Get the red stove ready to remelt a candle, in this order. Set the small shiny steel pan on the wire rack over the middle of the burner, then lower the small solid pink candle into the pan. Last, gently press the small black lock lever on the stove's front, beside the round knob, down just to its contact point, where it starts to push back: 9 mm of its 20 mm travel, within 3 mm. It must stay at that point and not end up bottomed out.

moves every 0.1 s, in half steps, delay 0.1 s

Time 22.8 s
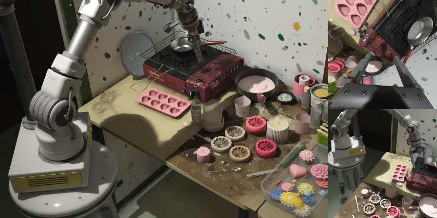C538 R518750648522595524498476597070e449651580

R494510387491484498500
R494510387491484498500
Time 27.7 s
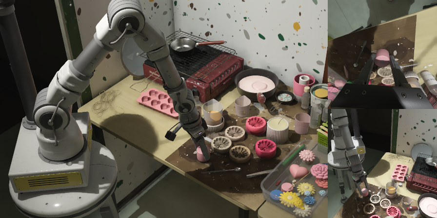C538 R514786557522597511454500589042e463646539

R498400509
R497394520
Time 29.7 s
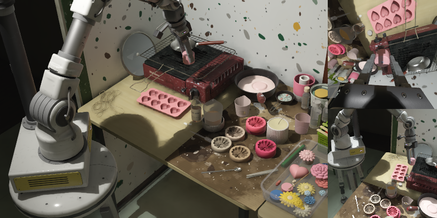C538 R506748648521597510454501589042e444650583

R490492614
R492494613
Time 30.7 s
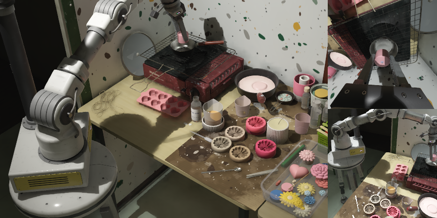C538 R502753688522597511454500589042e447682607

hold
R500500500
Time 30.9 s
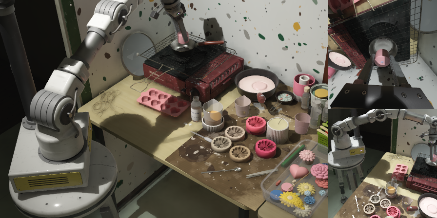C538 R502753688522597511454500589042e447682607

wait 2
R500514500
R498530501
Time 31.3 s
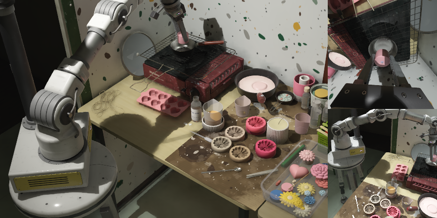C538 R502753688522597511454500589042e447682607

R498540501
R498536501
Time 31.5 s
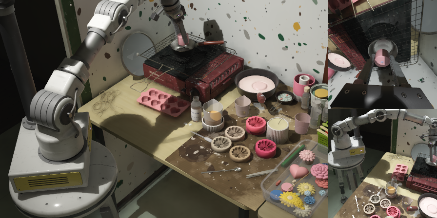C538 R502757688522597511454500589042e447683607

R498528501
R498524501
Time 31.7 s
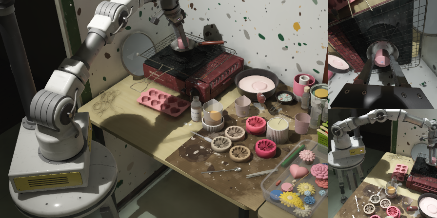C538 R502760688522597511454500589042e447684608

R500518500
R502516499
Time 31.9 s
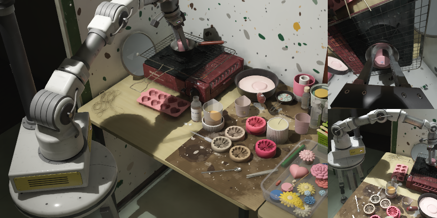C538 R502763688522597511454500589042e447685608

hold
R500504500
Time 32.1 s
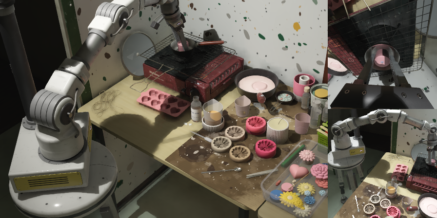C538 R502765688522597511454500589042e448685608

hold
R500502500500500500510
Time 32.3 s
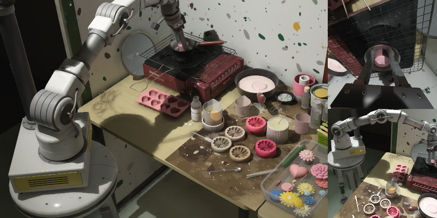C538 R502765688522597511454500589042e448686608

hold
hold
hold
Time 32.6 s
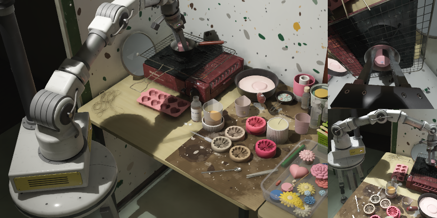C538 R502765688522597511454500589042e448686608

hold
hold
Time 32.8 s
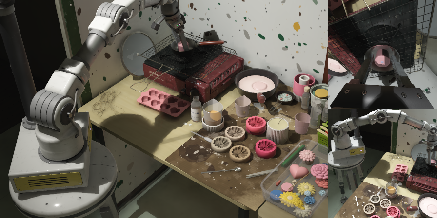C538 R502765688522597511454500589052e448686608

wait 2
R495484497
R490464495
R486440487501498502500
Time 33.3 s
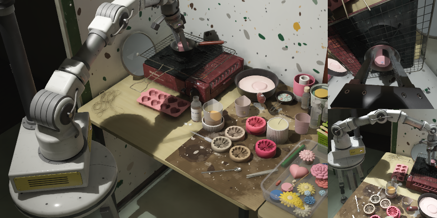C538 R502764688522597511454500589052e447685608

R486430475499496502460
R489440443493490506460
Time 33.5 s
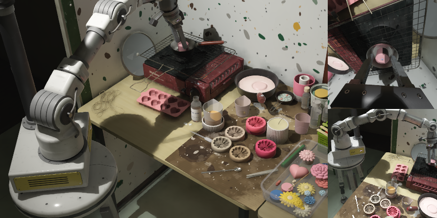C538 R500759687521597511453500588052e446680606

R493462412490482509460
R500486394489476512461
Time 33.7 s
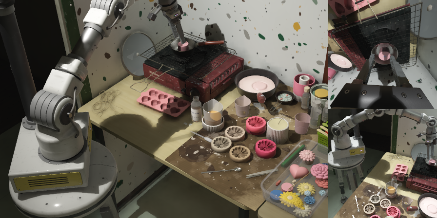C538 R499752682520598510451501587039e446673602

R502496387487474514500
R502502387488474516500
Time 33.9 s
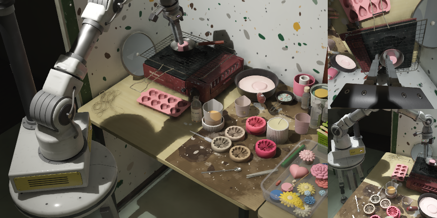C538 R499750671515598508444502583010e447664596

R505506388490476515500
R504524393489478514500
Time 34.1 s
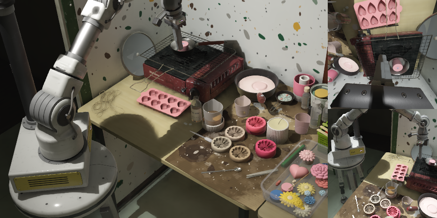C538 R499750660509599505436502577000e449659589

R502548408491480513500
R501570439494486508500
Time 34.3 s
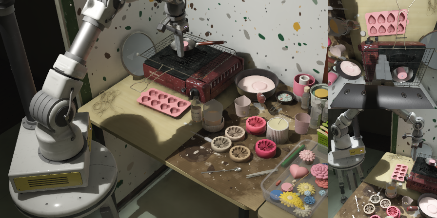C538 R500752648504600503430501571000e451655583

R501578468497492505500
R500568492
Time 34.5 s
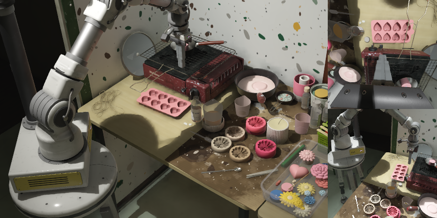C538 R500759641501600501426500567000e454655581

R501554496
R500532500
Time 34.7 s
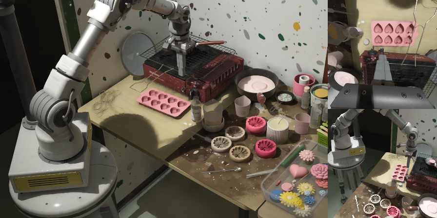C538 R500766640500600500425500566000e456658582

R501518502
R501506502
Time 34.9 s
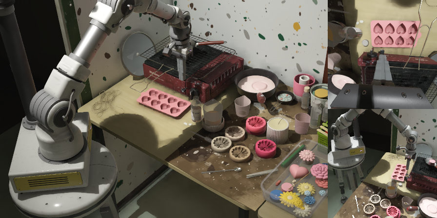C538 R500770640500600500425500566000e457659583

R500504500
hold
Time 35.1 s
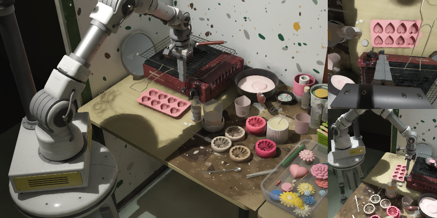C538 R500771640500600500425500566000e457660583

hold
hold
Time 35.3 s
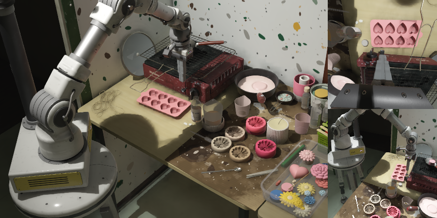C538 R500771640500600500425500566000e457660583

R500516500
R500532500
R499542498
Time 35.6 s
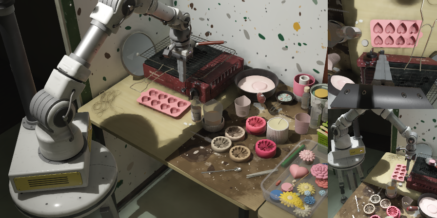C538 R500772640500600500425500566000e457660583

R500540500
R499532498
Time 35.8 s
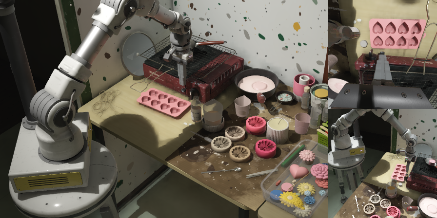C538 R500778640500600500425500566000e459663585

R500520500
R500512500
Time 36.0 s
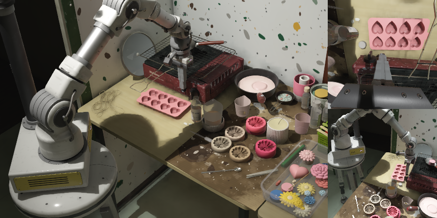C538 R500780640500600500425500566000e459664586

R500512500
R500512500
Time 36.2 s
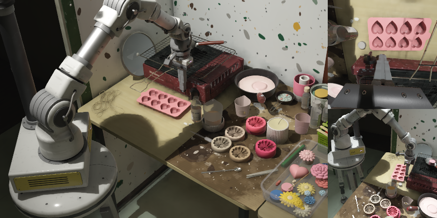C538 R500782640500600500425500566000e459665586

R500512500
R500512500
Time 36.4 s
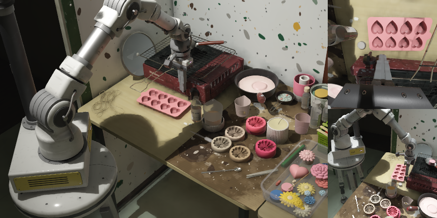C538 R500782640500600500425500566000e460665586

R500508500
hold
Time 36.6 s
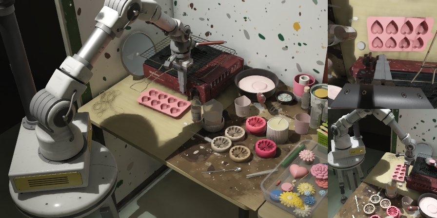C538 R500783640500600500425500566000e460666587

hold
hold
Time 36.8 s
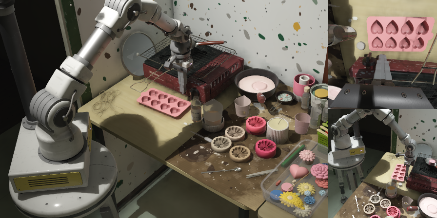C538 R500784640500600500425500566000e460666587

R500486500
R500466500
R500440500
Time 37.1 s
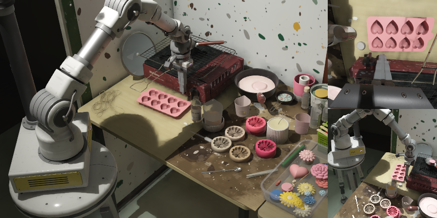C538 R500783640500600500425500566000e460666586

R497424497500500500540
R493412492500500500540
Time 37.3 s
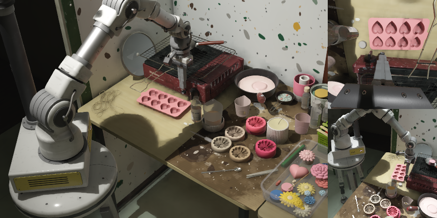C538 R500778640500600500425500566000e458663585

R488410487500500500540
R487422485498500501540
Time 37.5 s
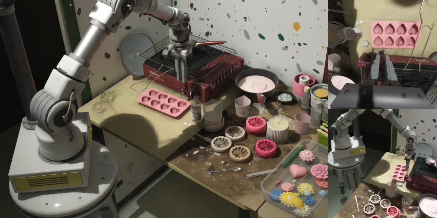C538 R499766639500600500425500566029e454655580

R488442487498500501540
R491462490498500501530
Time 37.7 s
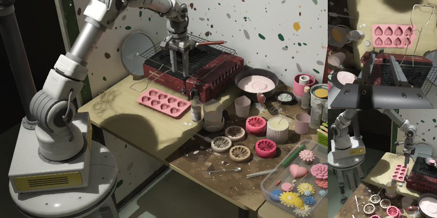C538 R498760637500600500425500566050e453653579

R494476495500500500500
R498490499
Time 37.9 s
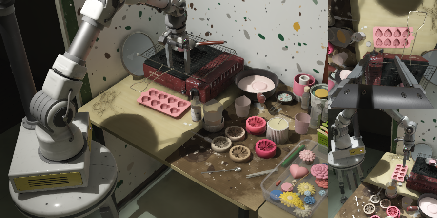C538 R497755636500600500425500566080e451650577

R499494498
hold
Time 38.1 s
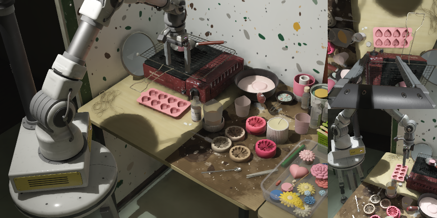C538 R496754636500600500425500566080e451650576

hold
hold
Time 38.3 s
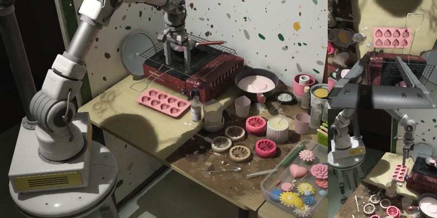C538 R496754636500600500425500566080e450650576

hold
hold
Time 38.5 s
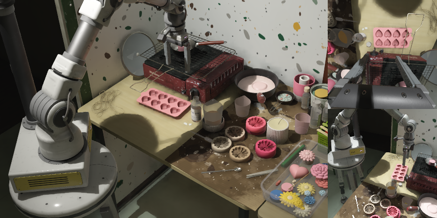C538 R496754636500600500425500566080e451650576

hold
hold
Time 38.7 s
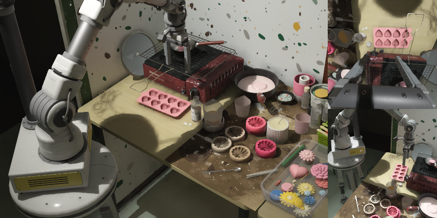C538 R496754636500600500425500566080e451650576

hold
hold
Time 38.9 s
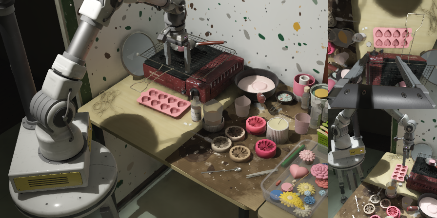C538 R496754636500600500425500566080e451650576

done
